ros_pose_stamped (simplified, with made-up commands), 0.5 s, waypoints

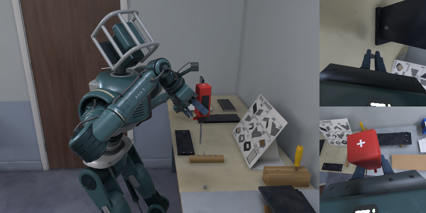R 429 -190 473, 58 42 -70, 58 -81 0, 42. L 169 671 64, 56 27 -78, 80 8 60, 12. Base. Camera 617 -1070 829, -33 87 -36, 93 36 -1
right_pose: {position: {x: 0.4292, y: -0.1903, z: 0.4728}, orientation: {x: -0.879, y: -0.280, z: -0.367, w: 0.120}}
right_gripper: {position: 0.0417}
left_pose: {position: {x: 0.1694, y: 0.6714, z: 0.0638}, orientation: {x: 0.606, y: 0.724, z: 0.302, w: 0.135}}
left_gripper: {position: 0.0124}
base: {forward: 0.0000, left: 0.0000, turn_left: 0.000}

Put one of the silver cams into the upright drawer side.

right_pose: {position: {x: 0.4288, y: -0.1904, z: 0.4737}, orientation: {x: -0.878, y: -0.280, z: -0.368, w: 0.120}}
right_gripper: {position: 0.0320}
left_pose: {position: {x: 0.1622, y: 0.6854, z: 0.0694}, orientation: {x: 0.465, y: 0.818, z: 0.270, w: 0.203}}
left_gripper: {position: 0.0004}
